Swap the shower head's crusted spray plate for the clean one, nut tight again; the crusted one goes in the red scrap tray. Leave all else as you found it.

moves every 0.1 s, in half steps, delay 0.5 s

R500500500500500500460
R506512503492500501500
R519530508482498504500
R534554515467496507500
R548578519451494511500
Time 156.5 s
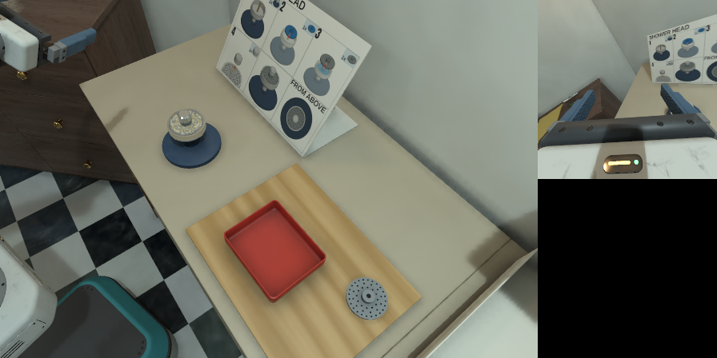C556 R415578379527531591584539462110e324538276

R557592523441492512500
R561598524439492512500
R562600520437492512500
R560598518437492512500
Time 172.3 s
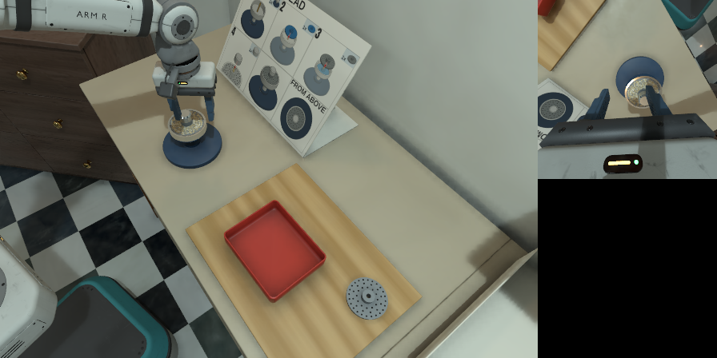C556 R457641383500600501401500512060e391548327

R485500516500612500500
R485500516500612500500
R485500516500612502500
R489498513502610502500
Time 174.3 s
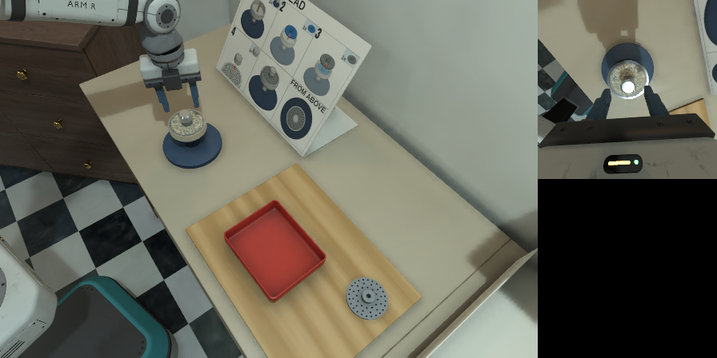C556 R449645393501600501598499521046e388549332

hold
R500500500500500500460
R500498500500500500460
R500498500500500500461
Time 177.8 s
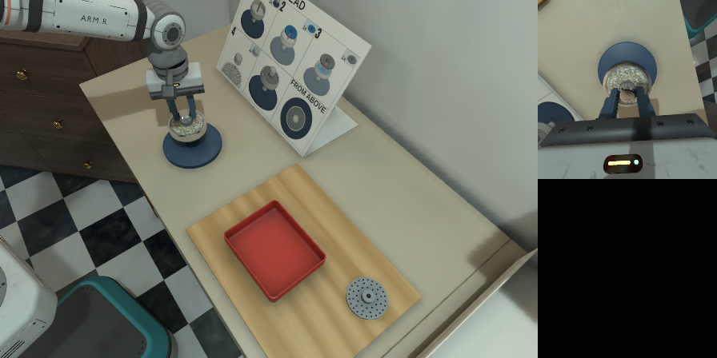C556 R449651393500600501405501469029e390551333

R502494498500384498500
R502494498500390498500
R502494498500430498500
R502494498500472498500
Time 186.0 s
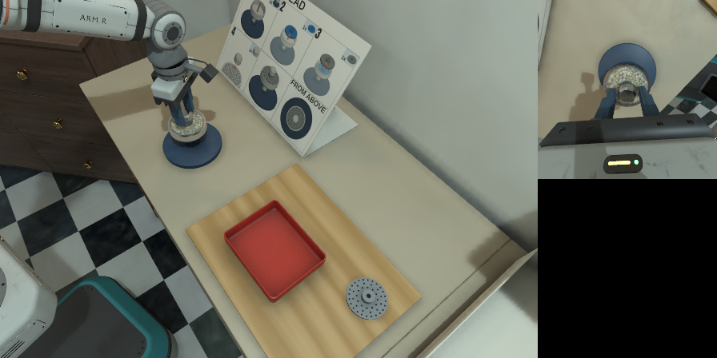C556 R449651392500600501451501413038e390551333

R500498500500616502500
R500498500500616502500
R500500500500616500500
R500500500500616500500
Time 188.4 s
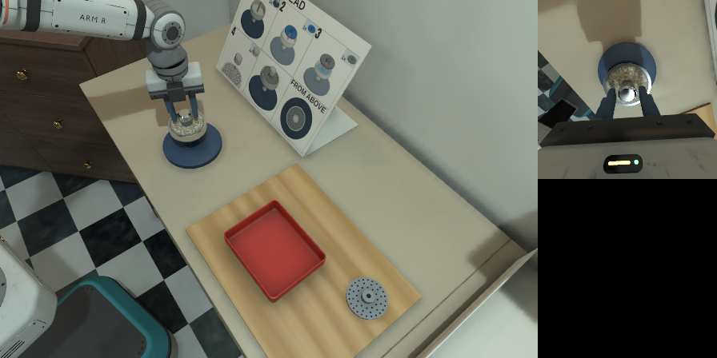C556 R449651392501600501598499521031e390551333

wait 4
R500500500500454500500
R500498500500406500500
R500498500500384500500
R498498500500384500500
R498496500500384500500
R498496500500384500500
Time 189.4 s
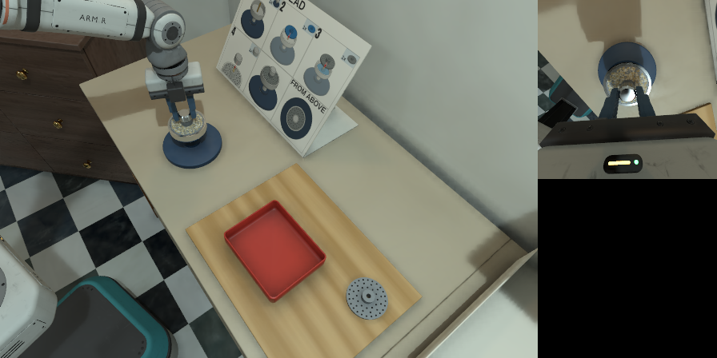C556 R449651392501600501597499523028e390551333

R498496500500384500500
R498496498500384500500
R498496498500382500500
R498496498500382498500
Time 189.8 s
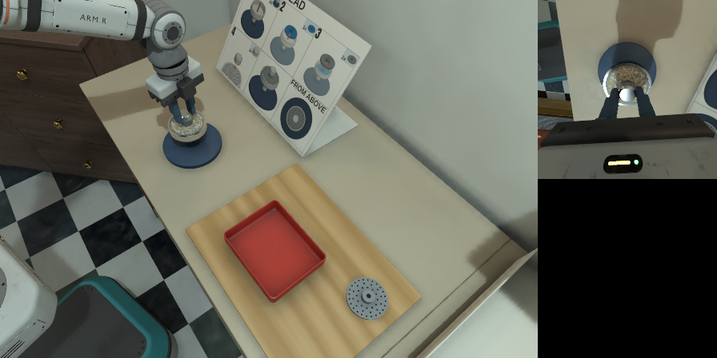C556 R449651392501600501550499587028e390551333

R498496498500384498500
R498496496500384500500
R498496496498384500500
R500496496498384498500
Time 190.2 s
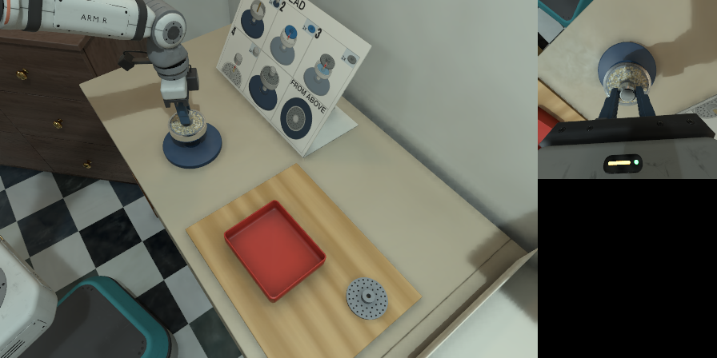C556 R449650393500600501469499595028e390551333

R500496496498384498500
R500496496500382498500
R500496496500382498500
R502496496500384498500
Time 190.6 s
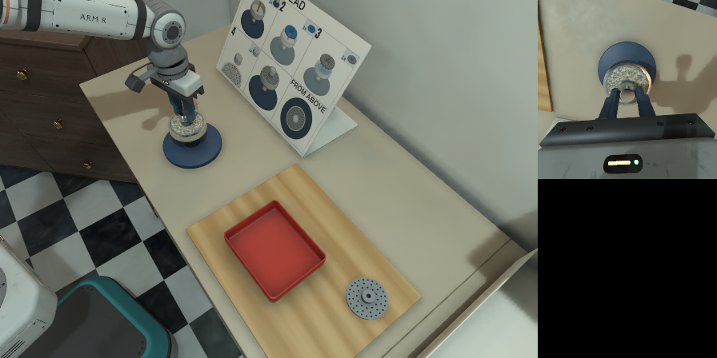C556 R449650393500600501408500540028e390551333

R502496496500384498500
R502496496500384498500
R502496498500384498500
R502496498500384498500
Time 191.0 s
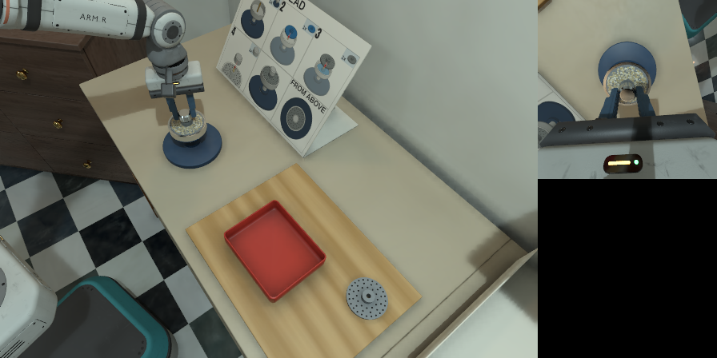C556 R449650393500600501405501469028e390551333

R504496498500382498500
R502496498500390498500
R502498500500430500500
R502500500500472500500
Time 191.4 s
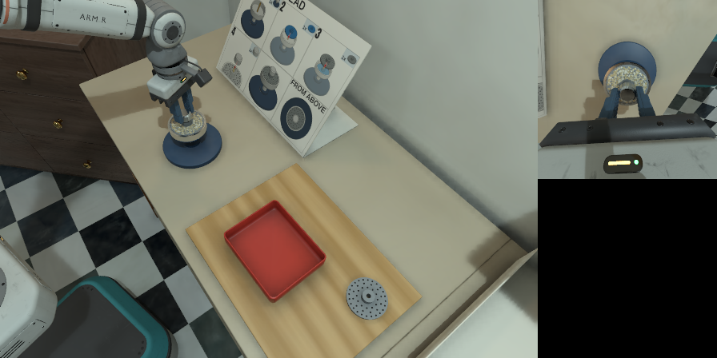C556 R449650393500600501460501408028e390551333

hold
hold
R504482498
R507466493
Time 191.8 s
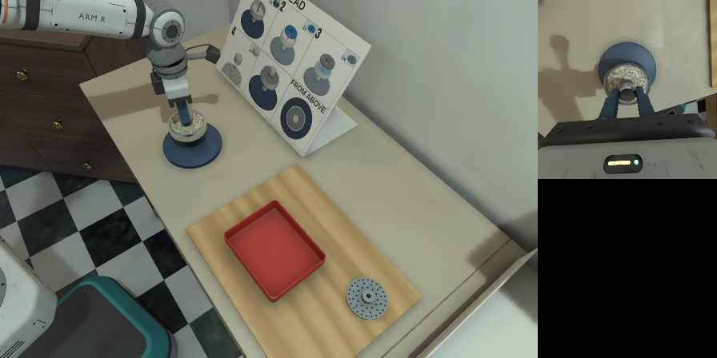C556 R449650392501600500546500411028e390551333

R520468480502508498500
R532482463500516500500
R550496441500524500500
R563502423500530500500
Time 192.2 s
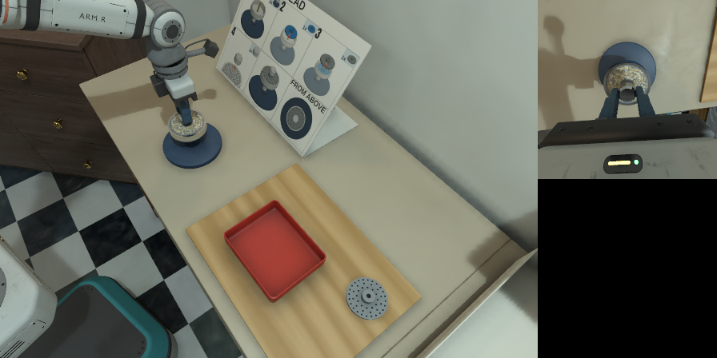C556 R449650392500600500551500414028e390551333

R566510419500532500500
R563520425500530500500
R551542443498522500500
R534566458498514500500
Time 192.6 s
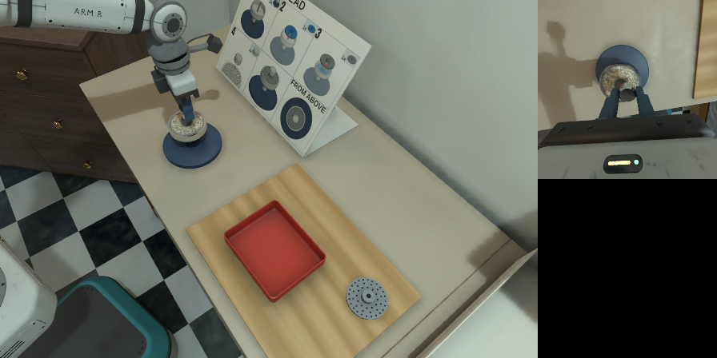C556 R454644387501600501545500411028e391549328

R518590480
R507602493
R500594498
R500576498
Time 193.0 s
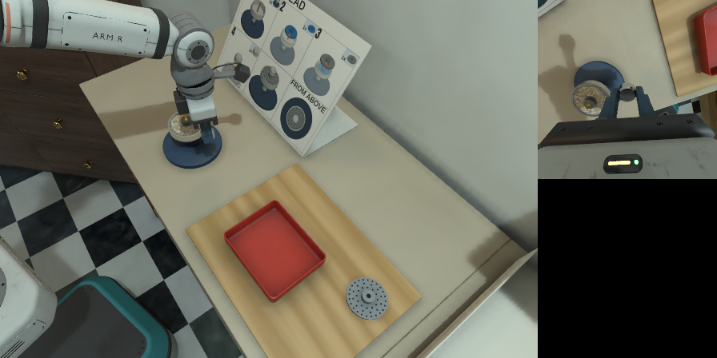C556 R467648371501600501524501403028e398551324

R498548498
R500528500
R500512500
R500504500
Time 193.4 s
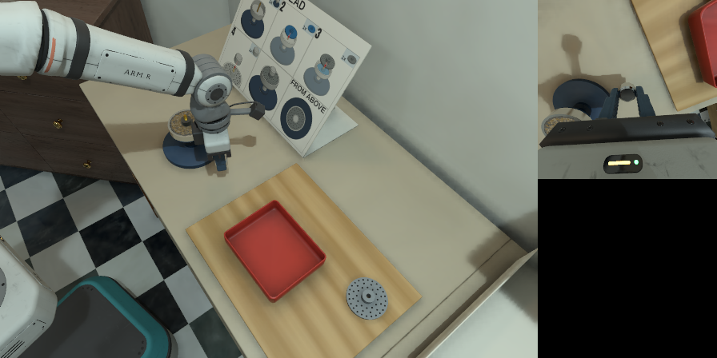C556 R471664367500600500520500402028e404556326

hold
hold
R500500500
hold
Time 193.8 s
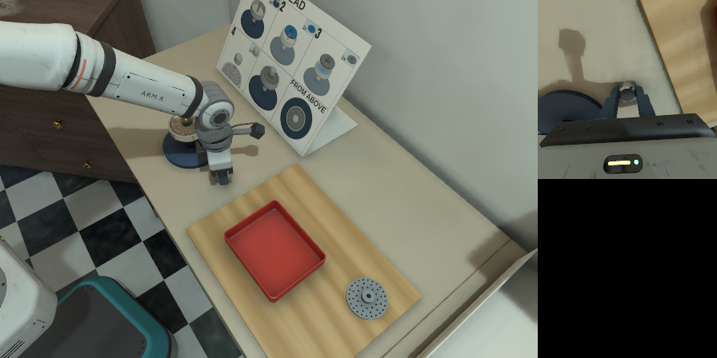C556 R470676367500600500520500402028e408560328

hold
hold
R500500500500500500516
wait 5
R500492500500500498500
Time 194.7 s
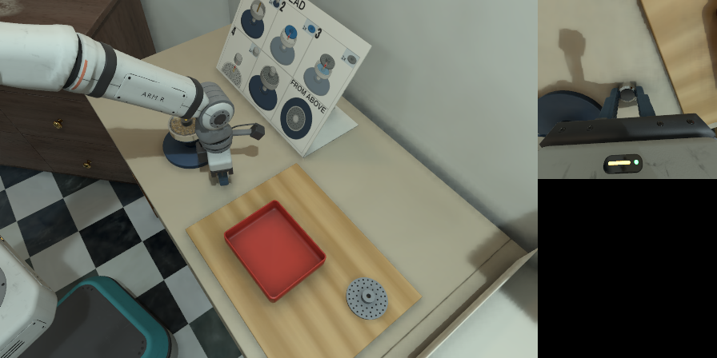C556 R471676367500600500520500402036e408560329

R500472502502500496500
R498448504505498489516
R493428511506498477500
R490418517507496469500
R484416522509496465500
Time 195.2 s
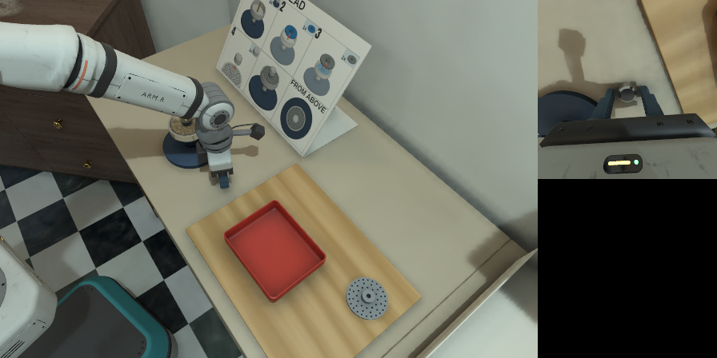C556 R471676367501600500520500402044e408560328

R482422524511496465500
R475432529510496463500
R469446535508496463500
R464462540509496465500
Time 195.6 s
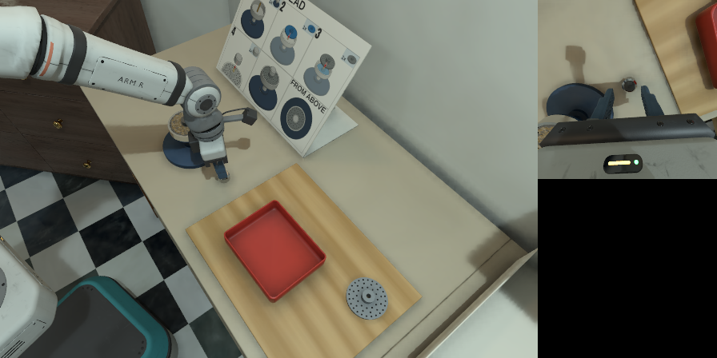C556 R469662369515599504522501402054e397551324

R460474542509496467500
R458486540507498469500
R458494540507498473500
R458498540507496473500
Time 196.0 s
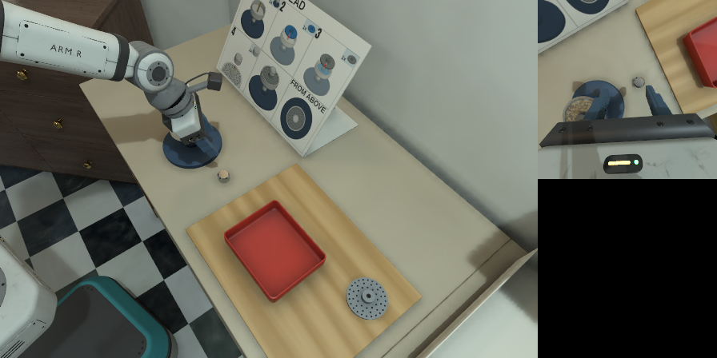C556 R465648375540591511525501403060e382542319

R460498540508496475500
R462496538506498475500
R471496531506498481500
R485498516
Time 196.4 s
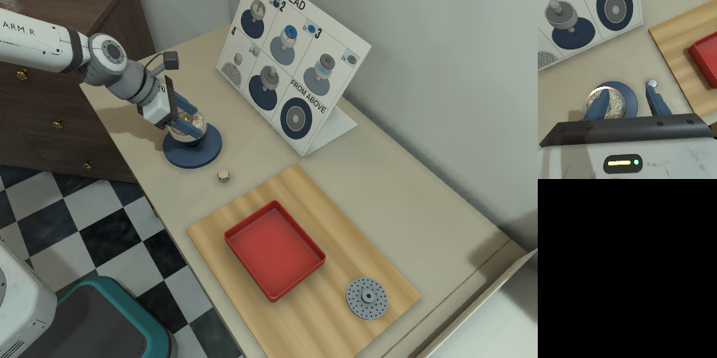C556 R456644384559579517527500404060e374540319

R496500504502500498500
hold
R500500500
R502504500500500500480
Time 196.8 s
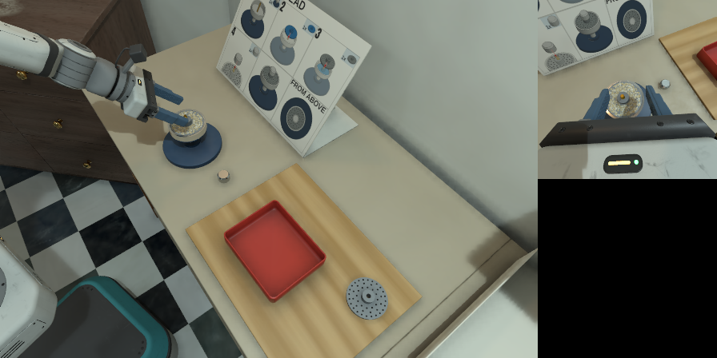C556 R448644392570568522530500405060e370540323

R508518501
R513530505
R515538505
R510536503
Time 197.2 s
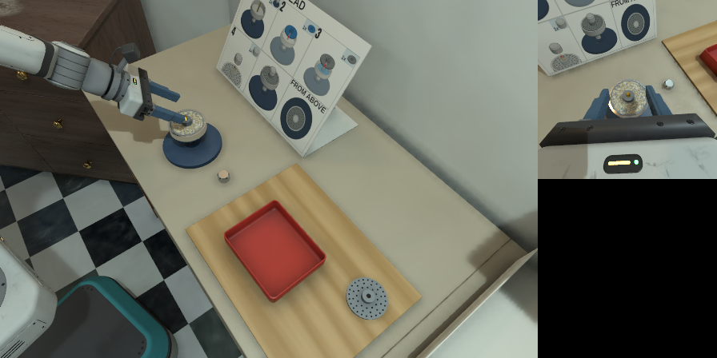C556 R447644392571567522530500405060e370540323

R506528503
R502516502
R500508500
hold
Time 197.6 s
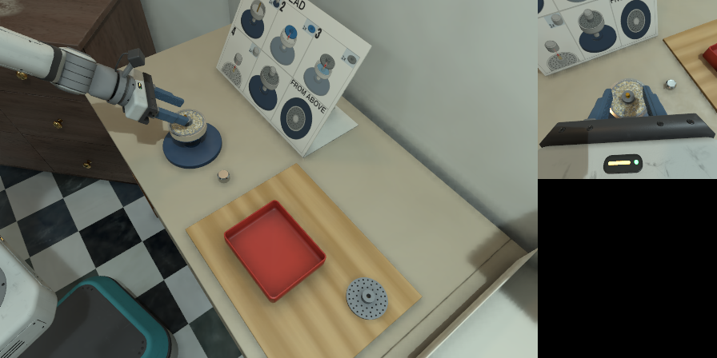C556 R450649393571567522530500404042e373542327

hold
R500498500500500500460
hold
hold
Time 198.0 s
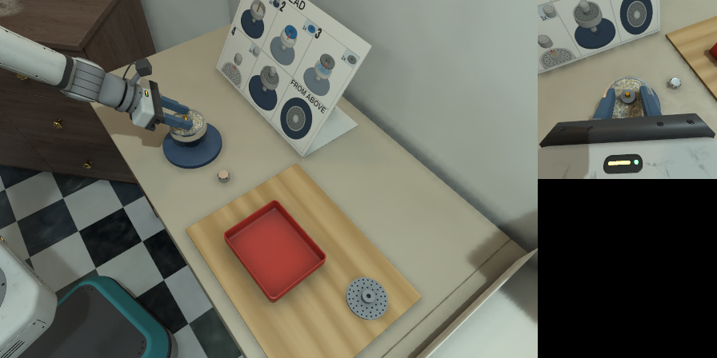C556 R450654393571567522530500404040e375544330

hold
hold
hold
hold
hold
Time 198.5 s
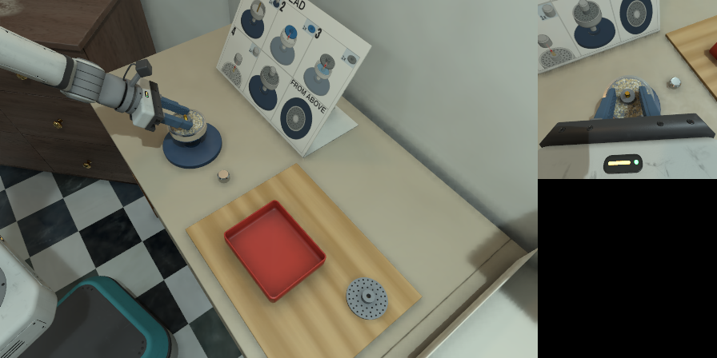C556 R450654393571567522530500404029e375544330

R500482500
R500464500
R500450498
R502450498
R509454489500502500500
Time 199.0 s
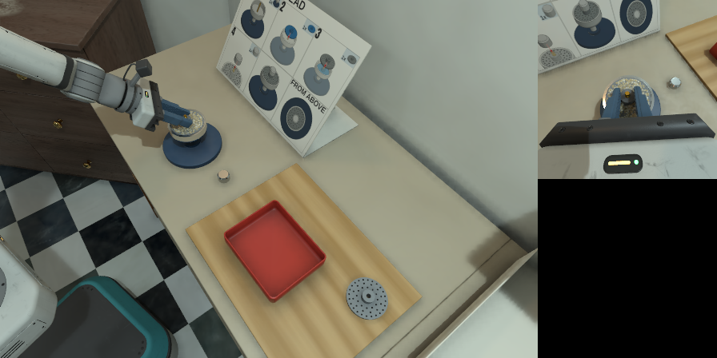C556 R450654393571567522530500404022e375544330

R518462474500506500500
R537478446500512500500
R553492422500518498500
R563502407500522498500
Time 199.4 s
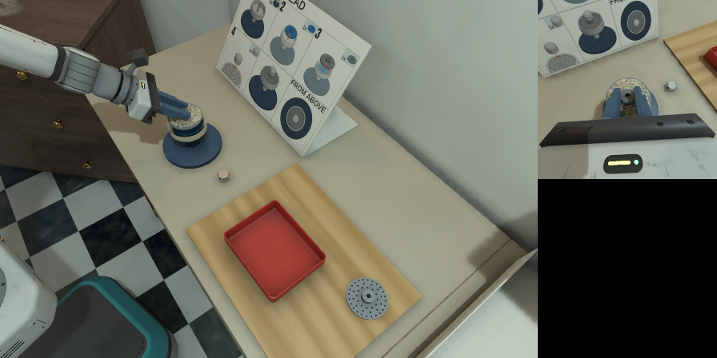C556 R451645393571567522530500404022e372541325

R565502403500522500500
R566502401500522500500
R566502399500522500500
R566502401498524500500
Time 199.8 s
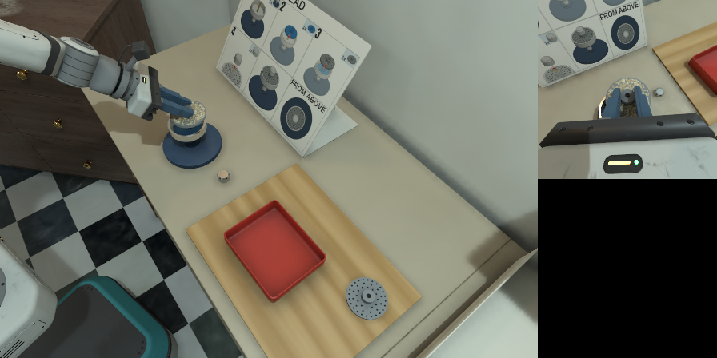C556 R458640383573567517522500402022e371539319

R566502401498524500500
R567508403500524498500
R565516403500522498500
R563530405498520500500
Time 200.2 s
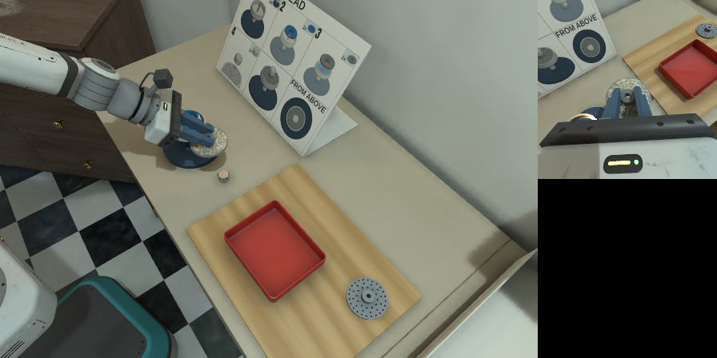C556 R471640362574567505507501400022e375539314

R561542409500518500500
R558554416500516498500
R553560422500514498500
R542554438500510500500
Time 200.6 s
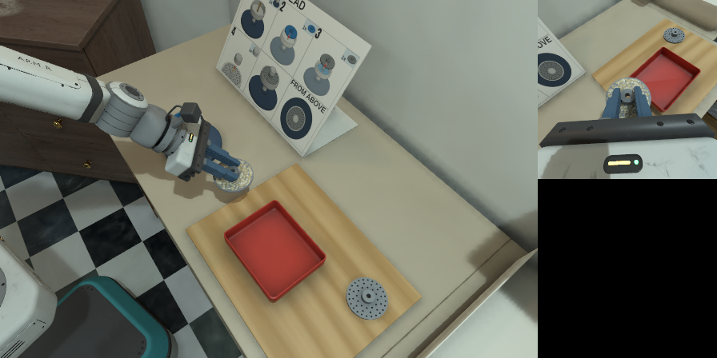C556 R485642342574567493490500400022e382540312

R529542453500508500500
R514522475
R505508491
hold
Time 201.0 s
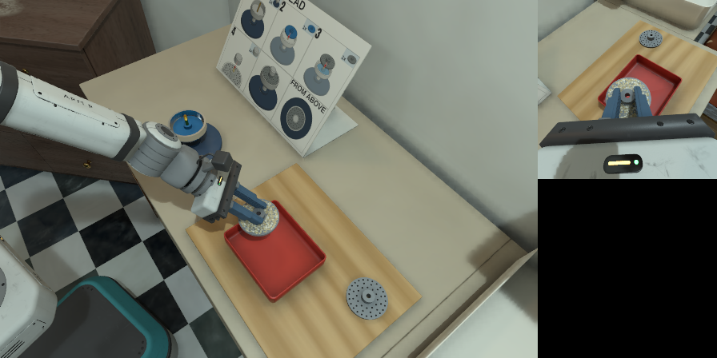C556 R496651326573567485480500402022e392544310

hold
R502518504
R503536508
R505548510
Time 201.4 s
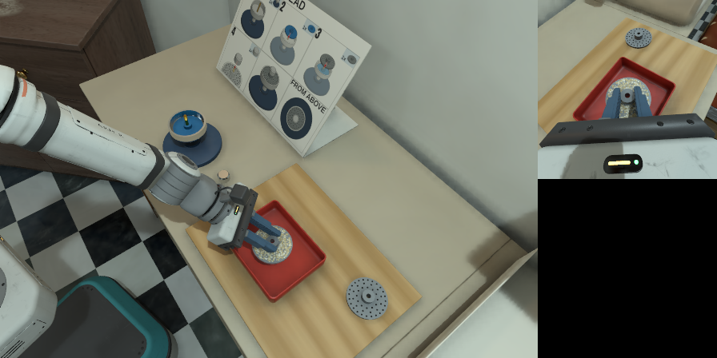C556 R501658317572567482475500403022e401549309

R505546508
R502536504
R500524502
R498510500
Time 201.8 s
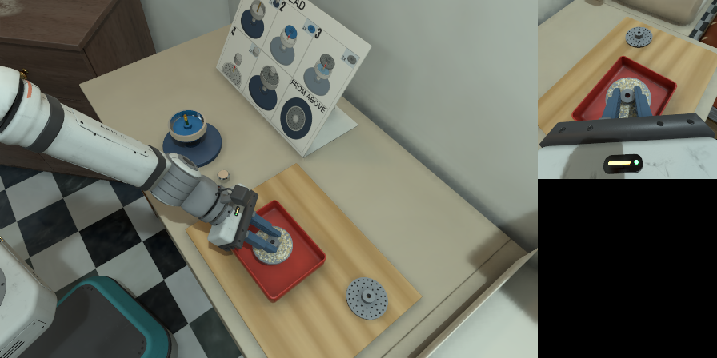C556 R502662318572567482475500403022e404551311

hold
hold
R500500500500500500518
hold
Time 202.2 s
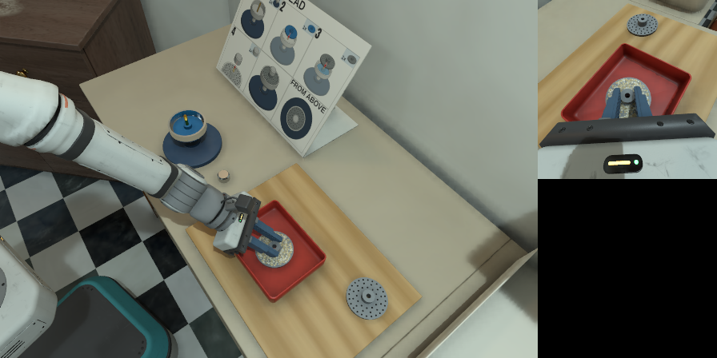C556 R502670319572566482475500403022e409555313

hold
hold
hold
hold
R500496498
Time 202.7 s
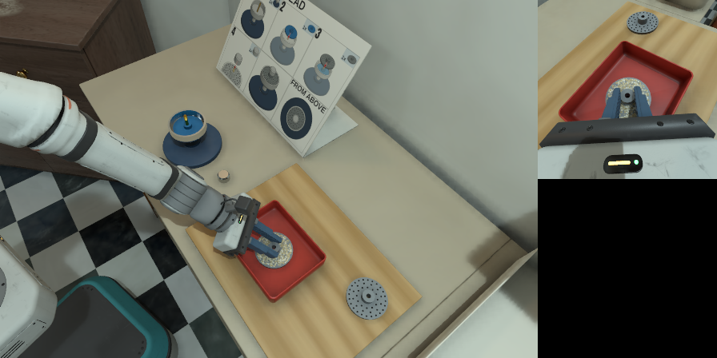C556 R502670319572566482475500403024e409555313

R500480498
R502460498
R508446497
R515444492500502500520
R536460480500504502500
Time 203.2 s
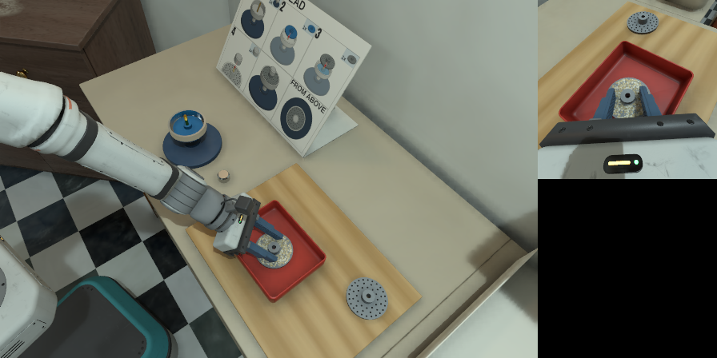C556 R502670319572566482475500403040e409555313

R557480468500508502500
R576496458500510504500
R584502453500510504500
R590502451500510502500
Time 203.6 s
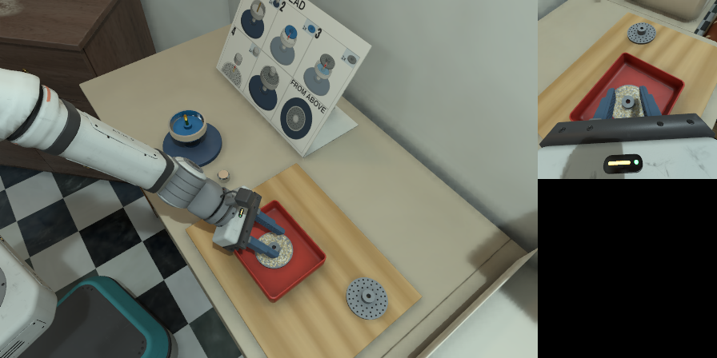C556 R504660318572566481475500403040e404551310

R590504451500510502500
R590506451500510502500
R586506451502508502500
R570506461502506502500
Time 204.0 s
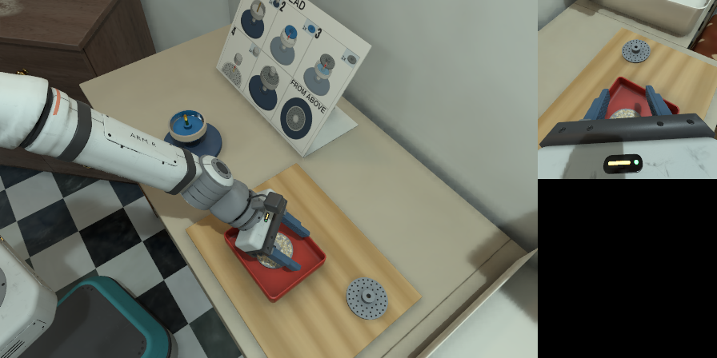C556 R518658310569568477469500405060e411555307

R550502473500504500500
R527500485
hold
hold
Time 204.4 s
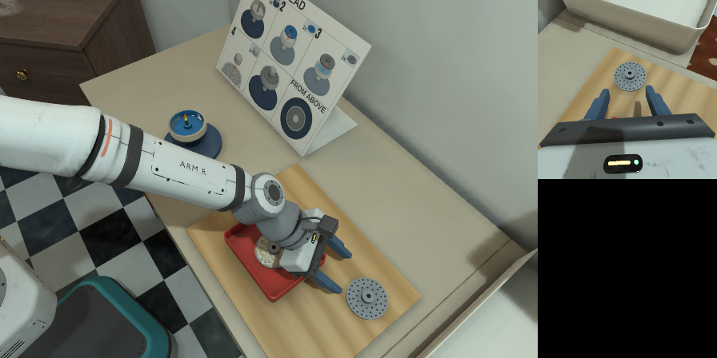C556 R537659300566570473462500407060e422565304

hold
hold
R508516497500500500480
R514532497
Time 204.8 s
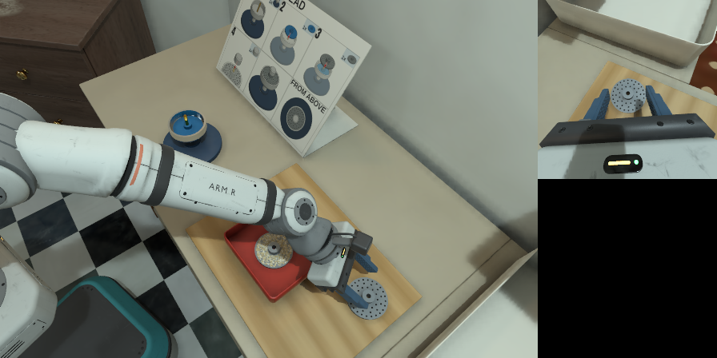C556 R543660296566570472461500408060e427570302

R520546494
R518544494
R512536495
R506524497
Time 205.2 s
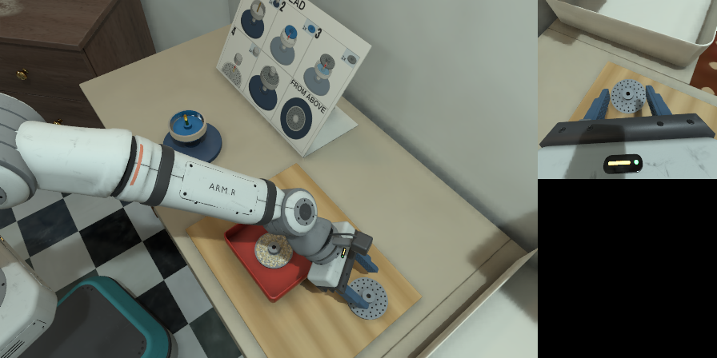C556 R544661296566570472461500408060e427570302

hold
hold
R500500500
R500500500500500500460
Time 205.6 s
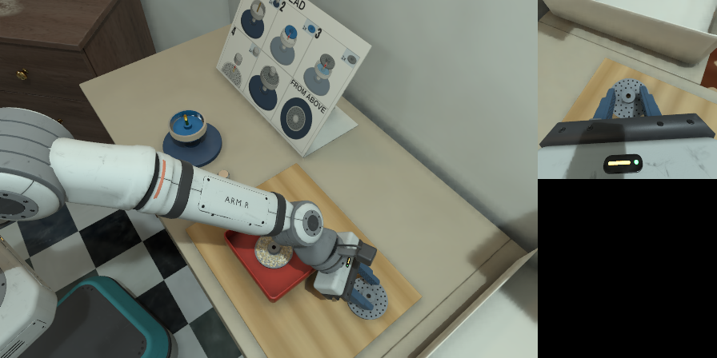C556 R547670295566570472461500408040e432577302

hold
hold
hold
hold
hold
